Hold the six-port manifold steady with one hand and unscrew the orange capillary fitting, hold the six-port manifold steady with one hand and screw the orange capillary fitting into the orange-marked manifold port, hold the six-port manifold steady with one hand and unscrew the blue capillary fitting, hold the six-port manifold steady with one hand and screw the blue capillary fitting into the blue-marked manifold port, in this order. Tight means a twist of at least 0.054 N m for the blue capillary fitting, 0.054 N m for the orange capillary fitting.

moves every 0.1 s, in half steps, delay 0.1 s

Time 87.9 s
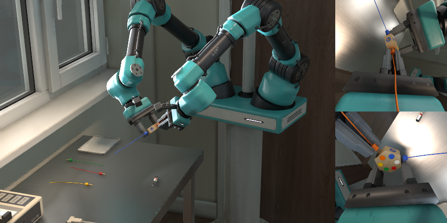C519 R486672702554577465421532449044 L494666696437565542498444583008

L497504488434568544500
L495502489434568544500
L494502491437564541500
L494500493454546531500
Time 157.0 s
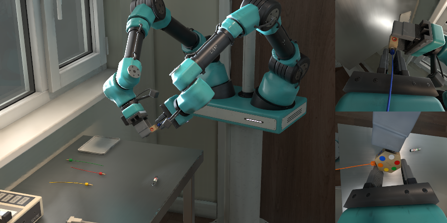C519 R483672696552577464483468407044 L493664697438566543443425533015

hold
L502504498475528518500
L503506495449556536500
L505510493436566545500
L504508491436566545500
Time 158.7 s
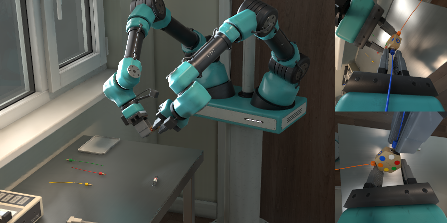C519 R483672696553577464483468407044 L490665691438566543572569497015

L493490504433570548500
L493490506433570548500
L495492507434568546500
L498492511434568546500
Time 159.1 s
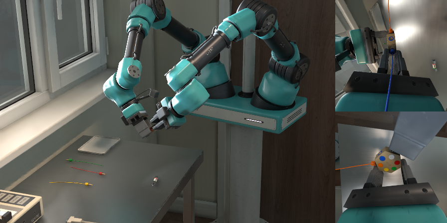C519 R483672696553577464483468407044 L489663692438565543526570433015

L501494512436566543500
L503494512434568546500
L502494510434568546500
L504498509434566546500
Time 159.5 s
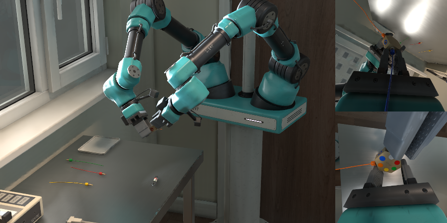C519 R483672696553577464483468407044 L489662694438565543467528410015

L507500511434568546500
L509502510436568543500
L510504508436566543500
L510504506436566545500
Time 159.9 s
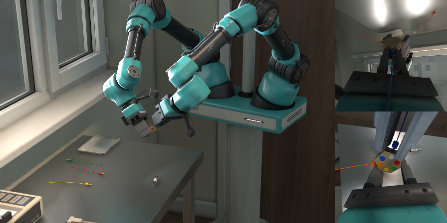C519 R483672696552577464483468407044 L490662697438565543426471439015

L509506504438566543500
L507504503454548531500
L504502501473528518485
L502502500488514509500
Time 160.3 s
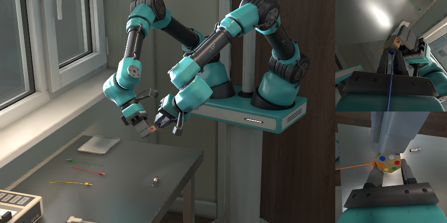C519 R483672696552577464483468407044 L492663697438565543424435489014

hold
L500500500
hold
hold
L496496499527472482500
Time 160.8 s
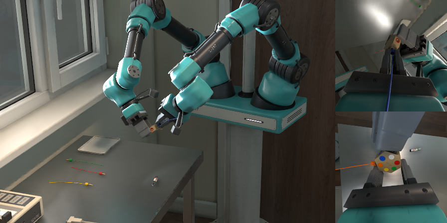C519 R483672696553577464483468407044 L492663697438565544426433494008

L491494498553444463500
L489494496562434457500
L490496494562434457500
L490496492564434457500
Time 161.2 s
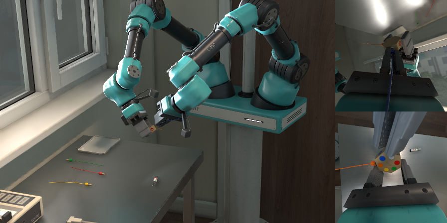C519 R483672696553577464483468407044 L491662697438565543424465444008

L491498490564432457500
L493500489564432455500
L493502489566432454500
L495504489564432455500
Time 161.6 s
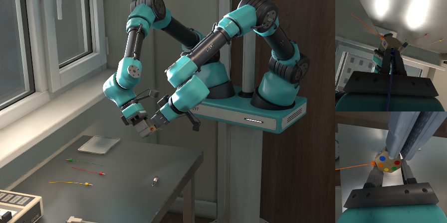C519 R483672696553577464483468407044 L489662695438565544461523411008

L497506488562432455500
L500506490564432455500
L502508491566432454500
L503508493566430454500
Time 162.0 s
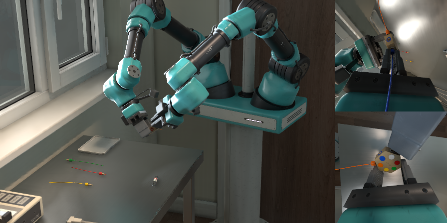C519 R483672696553577464483468407044 L489663692438566544520567428008

L505510495566428454500
L507510496566430454500
L508510498567430452500
L508508500567430452500
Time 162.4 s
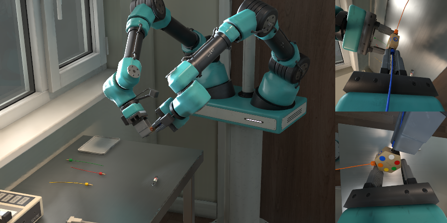C519 R483672696553577464483468407044 L490665691438565544569572490008

L509506502567430452500
L509506504567430452500
L510504508567428452500
L509502510567428452500
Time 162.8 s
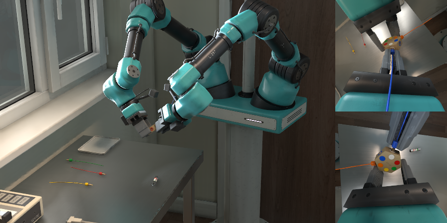C519 R483672696553577464483468407044 L492666692438565544575532558008

L507500511566430454500
L507498511567430454500
L505496511566430454500
L503494512565430452500
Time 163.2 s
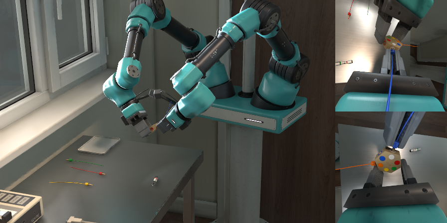C519 R483672696553577464483468407044 L494666694438565544534472590008

L500492510566432454500
L498492509566432456500
L496492509566432454500
L495492507560436458500
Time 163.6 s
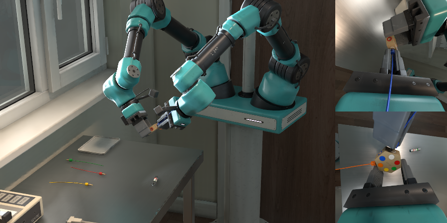C519 R483672696553577464483468407044 L494665696438565544473430567008

L495494503542454470500
L496496501527474482510
L498498500511488493507
hold
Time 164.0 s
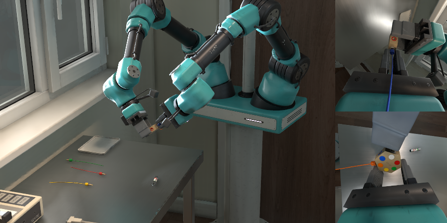C519 R483672696553577464483468407044 L493664697438565544444424533016

L500498500500500500500
hold
hold
hold
L502504498473528518500
